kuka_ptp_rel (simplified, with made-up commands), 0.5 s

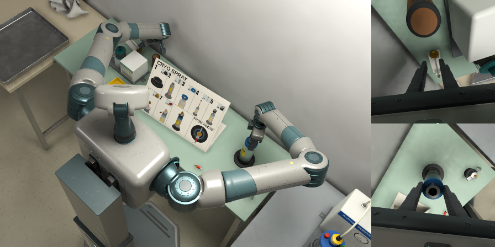R joints 92 39 -114 104 -94 68 -54, 587 -218 179, 0 0 -100, -87 -49 0, 55. L joints 72 40 -102 54 59 -74 105, 704 593 80, 1 55 -83, -98 17 11, 33. Torso joints 901. Base. Camera -309 -488 1761, 41 30 -86, 67 -74 7

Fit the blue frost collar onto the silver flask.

R: PTP_REL {A1 1.37, A2 0.44, A3 0.68, A4 0.68, A5 1.27, A6 1.32, A7 -0.25}
R: GRIP(74.4)
L: PTP_REL {A1 0.70, A2 0.53, A3 -0.87, A4 0.29, A5 1.84, A6 1.15, A7 -18.06}
